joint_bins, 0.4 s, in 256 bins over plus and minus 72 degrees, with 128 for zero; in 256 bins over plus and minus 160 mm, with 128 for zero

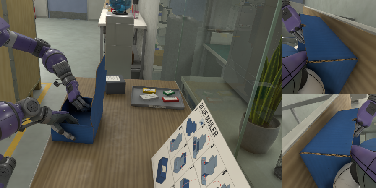R joints 74 56 -68 122 30 -42 -24, 516 -119 30, 70 -15 -70, 13 99 -8, 15, tips 12 30 124, 21 59 123, 3 59 124, -12 59 121. L joints 75 56 -67 118 42 -37 -38, 527 122 29, 70 8 -71, -4 100 8, 15, tips 13 -31 123, 21 -61 124, 5 -61 125, -12 -61 122. Torso joints 384. Base. Camera 714 -982 636, 6 90 -42, 100 -3 8

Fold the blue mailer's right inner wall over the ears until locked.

156 128 127 118 197 110 108 155 131 114 128 128 139 129 128 139 129 128 140 128 154 125 127 117 189 100 111 155 130 142 128 128 118 129 128 118 128 128 118 128 128 128 128 128
